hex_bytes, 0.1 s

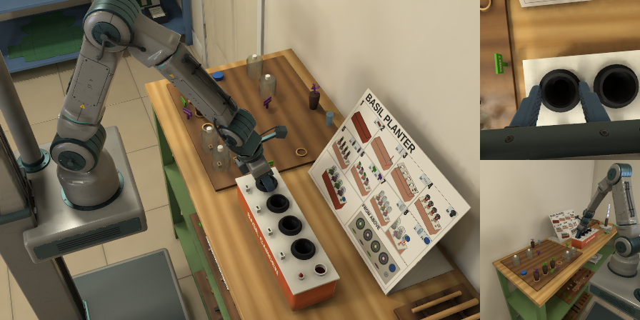R 50 1065 937, 31 94 12, 36 0 -93, 47. Base. Camera 1174, -1 73 69, 100 1 0

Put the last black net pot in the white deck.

8008008008008008007A1800800800
